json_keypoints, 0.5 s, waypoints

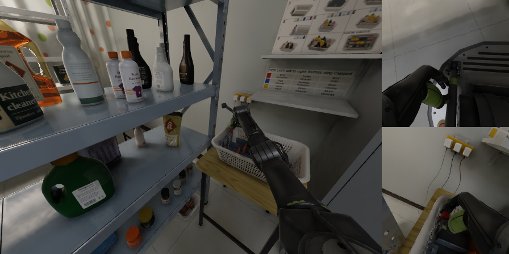R 633 -651 864, 30 6 -95, 38 -92 6, 12, tips 15 33 125, 23 59 124, 6 61 124, -10 43 56, -22 42 51. L 61 180 319, -30 -48 -82, -74 -43 52, 17, tips 15 -30 124, 23 -62 125, 6 -63 125, -10 -41 66, -21 -39 60. Base. Head -29 29. Camera 99 -44 1286, 77 -42 -48, -48 -88 0
{"right": {"points": [597.7, -657.5, 978.1, 627.4, -635.8, 862.8, 639.5, -665.6, 864.8], "thumb": [15.1, 33.0, 124.6], "index": [23.1, 59.2, 124.4], "middle": [6.0, 61.3, 124.4], "ring": [-10.1, 43.4, 55.8], "little": [-21.9, 41.9, 50.9]}, "left": {"points": [97.5, 237.7, 418.1, 47.5, 172.1, 329.0, 75.0, 188.3, 309.5], "thumb": [15.0, -30.4, 124.1], "index": [23.4, -62.4, 125.5], "middle": [5.8, -63.1, 125.2], "ring": [-9.7, -40.7, 66.2], "little": [-21.0, -38.7, 59.9]}, "base": [0.0, 0.0, 0.000], "head": [-0.499, 0.498]}

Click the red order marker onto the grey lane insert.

{"right": {"points": [595.4, -657.3, 977.1, 627.0, -640.9, 862.1, 634.7, -659.8, 863.3], "thumb": [15.4, 56.8, 115.7], "index": [21.9, 50.5, 121.7], "middle": [5.5, 49.1, 119.3], "ring": [-10.3, 43.1, 55.6], "little": [-21.5, 41.7, 51.1]}, "left": {"points": [97.6, 237.4, 418.3, 47.7, 171.8, 329.1, 75.1, 188.0, 309.6], "thumb": [15.0, -30.5, 124.1], "index": [23.4, -63.0, 125.5], "middle": [5.8, -63.5, 125.3], "ring": [-9.7, -40.7, 65.8], "little": [-20.8, -38.6, 59.9]}, "base": [0.0, -0.2, 0.000]}
